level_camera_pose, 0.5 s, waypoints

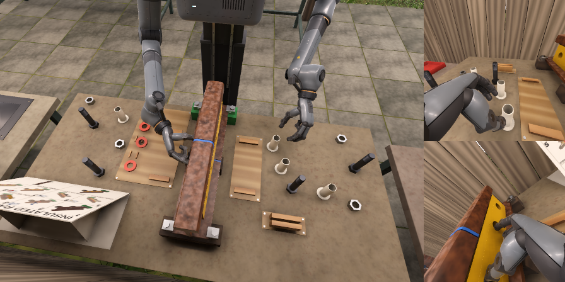R -63 677 363, 96 18 -20, -23 21 -95, 56, tips 8 -2 123, 28 97 126, 6 44 67, -14 57 114. L 289 694 457, -51 83 -22, -37 1 93, 48, tips 17 -15 123, 26 -79 125, 6 -79 125, -13 -40 67. Base. Camera 795, 0 86 51, 100 0 0
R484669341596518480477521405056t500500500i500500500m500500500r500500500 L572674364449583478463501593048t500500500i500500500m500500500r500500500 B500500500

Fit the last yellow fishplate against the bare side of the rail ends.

R481669342596518480477521405066t506492499i501507498m500500505r501483473 Lt500499500
